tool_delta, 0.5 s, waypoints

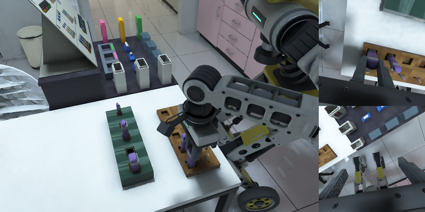R 35 210 843, 0 100 0, -2 0 100, 110. L 80 469 352, 0 100 0, -32 0 95, 23. Base. Camera 541, -1 67 75, 100 1 0

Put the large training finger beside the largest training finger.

L529515464500500500477
